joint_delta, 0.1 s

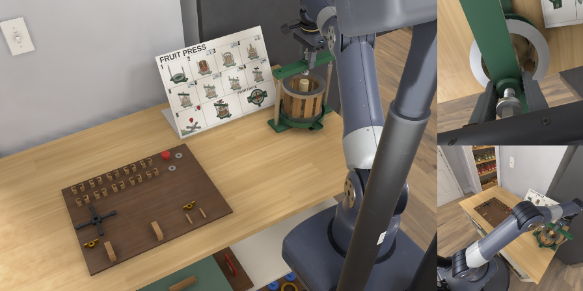R joints 23 58 37 0 85 67, 635 -251 241, 0 -1 -100, 100 -1 0, 34. Torso joints 546. Base. Camera -342 578 1041, 66 -32 -68, -48 -88 -4

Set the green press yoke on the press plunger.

R500499502500498500488 B500500500
